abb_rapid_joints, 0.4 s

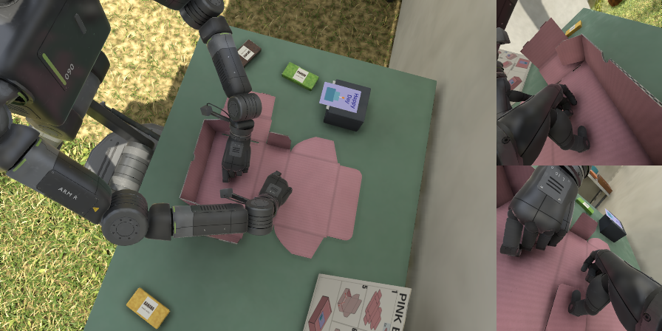R joints 50 13 -52 45 82 -59 -70, 548 -61 14, 2 5 -100, 19 98 5, 26, tips 16 18 106, 16 75 108, 6 44 74, -10 40 66, -21 39 60. L joints 42 21 -69 78 71 -52 -43, 416 -11 -1, 1 -1 -100, -9 100 -1, 29, tips 14 -16 107, 16 -78 108, 6 -44 74, -10 -40 66, -21 -39 60. Torso joints 377. Base. Camera 544 -383 1153, -7 32 -94, 96 29 3
T_ROB_R: MoveAbsJ [49.5,12.6,-51.8,44.9,82.0,-59.4,-70.3], vmax, fine, tool0;
T_ROB_R: g_MoveTo 26.1;
T_ROB_R: Set_thumb [15.7,18.1,106.3];
T_ROB_R: Set_index [16.3,74.8,107.6];
T_ROB_R: Set_middle [6.2,43.6,74.4];
T_ROB_R: Set_ring [-9.7,39.9,66.2];
T_ROB_R: Set_little [-21.5,39.5,59.6];
T_ROB_L: MoveAbsJ [42.4,20.7,-69.0,78.1,71.4,-51.5,-43.2], vmax, fine, tool0;
T_ROB_L: g_MoveTo 29.4;
T_ROB_L: Set_thumb [14.4,-16.4,106.9];
T_ROB_L: Set_index [16.1,-77.6,107.7];
T_ROB_L: Set_middle [6.1,-43.8,74.3];
T_ROB_L: Set_ring [-9.6,-40.3,66.2];
T_ROB_L: Set_little [-21.3,-38.9,59.7];
Set_torso [377.2];
Set_base [0.0,0.0,0.0];

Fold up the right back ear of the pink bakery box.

T_ROB_R: MoveAbsJ [54.6,10.6,-58.2,43.1,74.3,-62.7,-70.6], vmax, fine, tool0;
T_ROB_R: g_MoveTo 17.7;
T_ROB_R: Set_thumb [16.5,23.3,106.4];
T_ROB_R: Set_index [17.0,67.1,107.6];
T_ROB_R: Set_middle [6.2,43.6,73.9];
T_ROB_R: Set_ring [-9.7,39.9,66.3];
T_ROB_R: Set_little [-21.3,39.5,59.7];
T_ROB_L: MoveAbsJ [41.9,20.3,-69.3,76.9,71.6,-51.1,-43.9], vmax, fine, tool0;
T_ROB_L: g_MoveTo 30.7;
T_ROB_L: Set_thumb [16.1,-15.6,107.8];
T_ROB_L: Set_index [15.9,-78.8,109.5];
T_ROB_L: Set_middle [6.1,-43.8,74.8];
T_ROB_L: Set_ring [-9.7,-40.5,66.7];
T_ROB_L: Set_little [-20.9,-38.9,60.0];
Set_base [0.0,0.1,0.0];
